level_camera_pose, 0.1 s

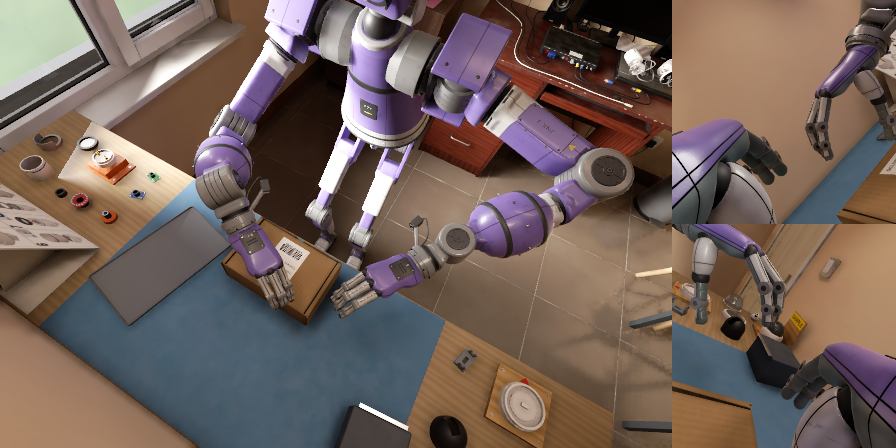R -63 653 235, 19 94 -29, 53 -34 -78, 80, tips 15 0 124, 21 95 125, 4 94 126, -12 94 122. L 93 629 202, -52 81 -27, 72 59 37, 80, tips 15 1 125, 21 -94 126, 4 -94 125, -12 -95 122. Base. Camera 786, 8 86 50, 100 -9 0
R484663309519594471553466422080t500500500i500500500m500500500r500500500 L523657300448581473572559537080t500500500i500500500m500500500r500500500 B500500500

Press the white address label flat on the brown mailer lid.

R479659317518594470549465420080t501499501r500499500 L523657301
